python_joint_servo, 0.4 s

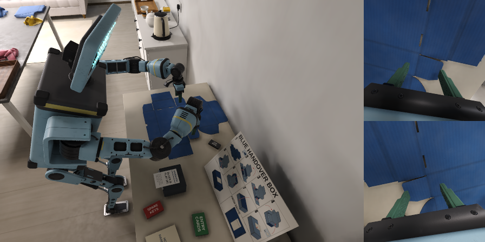R joints 97 10 -64 64 64 -95 46, 611 -59 55, 0 8 -100, -3 100 8, 73. L joints 93 32 -61 77 70 -96 41, 601 218 56, 1 -9 -100, -3 99 -9, 70. Torso joints 388. Base. Camera 335 -793 997, 19 63 -75, 97 -25 3
right.servo_j([1.693, 0.170, -1.120, 1.114, 1.124, -1.663, 0.798])
right.gripper.move(0.073)
left.servo_j([1.625, 0.552, -1.058, 1.349, 1.213, -1.669, 0.708])
left.gripper.move(0.070)
torso.move(0.388)
base.move(0.000, 0.000, 0.000)

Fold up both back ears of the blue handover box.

right.servo_j([1.625, 0.271, -1.057, 1.173, 1.168, -1.601, 0.730])
right.gripper.move(0.070)
left.servo_j([1.562, 0.626, -0.994, 1.332, 1.281, -1.596, 0.603])
